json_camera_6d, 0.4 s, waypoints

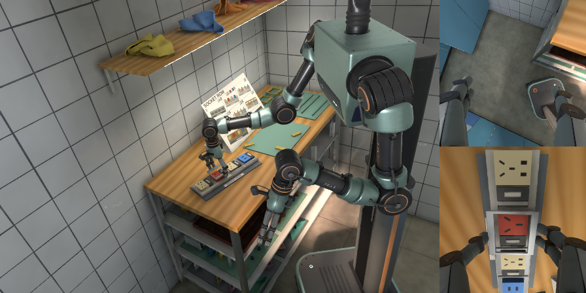R -8 110 1533, 15 81 57, -66 -35 66, 75, tips 0 -48 146, 12 45 146, -12 44 147. L 154 244 1025, -15 82 55, 32 -49 82, 126, tips 0 75 145, 12 -74 147, -12 -74 147. Base. Camera 1011, -15 -82 -56
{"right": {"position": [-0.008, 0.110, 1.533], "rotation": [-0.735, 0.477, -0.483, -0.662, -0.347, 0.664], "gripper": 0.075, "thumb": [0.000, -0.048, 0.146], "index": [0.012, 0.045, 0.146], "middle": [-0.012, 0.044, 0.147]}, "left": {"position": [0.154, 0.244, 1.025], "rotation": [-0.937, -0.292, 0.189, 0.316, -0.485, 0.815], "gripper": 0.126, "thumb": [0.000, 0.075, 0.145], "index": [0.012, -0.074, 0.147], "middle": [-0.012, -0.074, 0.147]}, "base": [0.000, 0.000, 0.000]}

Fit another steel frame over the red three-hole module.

{"right": {"position": [-0.008, 0.113, 1.535], "rotation": [-0.735, 0.474, -0.486, -0.663, -0.348, 0.663], "gripper": 0.061, "thumb": [0.000, -0.035, 0.145], "index": [0.012, 0.034, 0.146], "middle": [-0.012, 0.032, 0.146]}, "left": {"position": [0.154, 0.243, 1.025], "rotation": [-0.937, -0.293, 0.189, 0.316, -0.485, 0.816], "gripper": 0.126, "thumb": [0.000, 0.075, 0.145], "index": [0.012, -0.074, 0.147], "middle": [-0.012, -0.074, 0.147]}, "base": [0.000, 0.000, 0.000]}
